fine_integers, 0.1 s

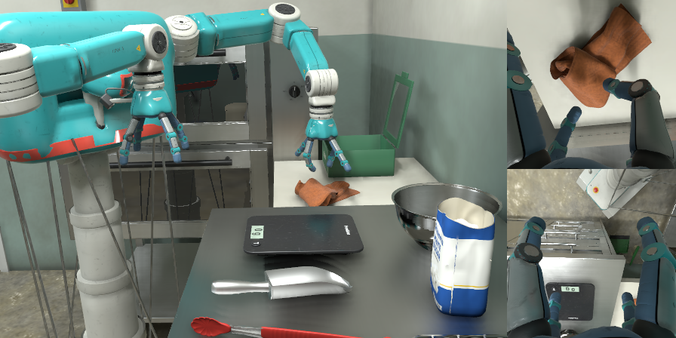R 290 15 220, 0 0 -100, 0 100 0, 126, tips 0 -73 123, 72 0 123, 0 72 123, -72 0 123. L 360 466 97, 0 0 -100, 17 98 0, 42, tips 0 27 123, 96 0 108, 0 -28 123, -96 0 108. Base. Camera 1098 -490 460, -69 66 -29, 70 71 -4
28983,1492,22043,-4,-31411,-10,12610,0,-7260,12320,7240,0,12327,0,7241,12326,-7239,0,12327,36041,46623,9733,2726,31281,-54,4172,0,2737,12340,9645,0,10838,0,-2775,12335,-9641,0,10842,0,0,0

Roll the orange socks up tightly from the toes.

28982,1515,22044,-4,-31403,-10,12610,0,-7253,12323,7235,0,12329,0,7235,12329,-7235,0,12329,36138,45916,8705,3124,31112,965,4186,0,2735,12345,9645,0,10856,0,-2765,12340,-9676,0,10832,-5,1,-2
